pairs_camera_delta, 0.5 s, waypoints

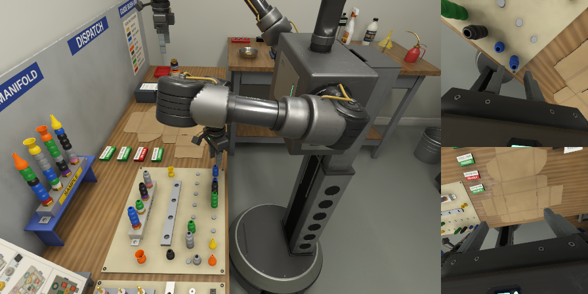R -221 -410 984, -2 76 65, -4 -65 76, 110. L -20 45 932, -2 76 64, -49 -57 66, 39. Base. Camera 726, 2 -76 -65

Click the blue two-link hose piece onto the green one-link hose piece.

R: position x=-1 y=+0 z=+0 | L: position x=-1 y=+55 z=+47 rotation rx=+0.3 ry=-0.4 rz=-0.1 | base forward=+0 left=+0 turn_left=+0.0
